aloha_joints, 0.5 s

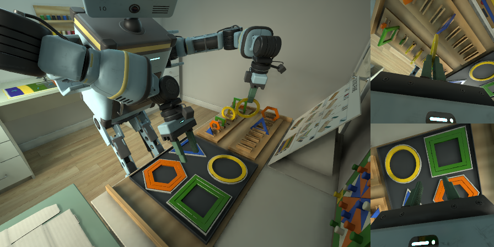R joints 142 31 -124 117 -113 60 93, 532 -142 898, 47 0 -88, 1 -100 0, 48. L joints 131 35 -100 83 103 -96 77, 560 229 968, -11 6 -99, 50 -86 -11, 6. Torso joints 387. Base. Camera 790 -460 1253, -56 65 -51, 76 65 -1
[2.288, 0.613, -1.746, 1.444, 1.795, -1.673, 1.341, 0.05, 2.472, 0.547, -2.166, 2.048, -1.966, 1.051, 1.619, 0.44, 0.387, 0.000, 0.000, 0.000]

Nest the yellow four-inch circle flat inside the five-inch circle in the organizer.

[2.304, 0.412, -1.750, 1.310, 1.996, -1.762, 2.116, 0.00, 2.482, 0.228, -2.088, 2.247, -2.337, 1.436, 2.194, 0.40, 0.386, 0.000, 0.000, 0.000]
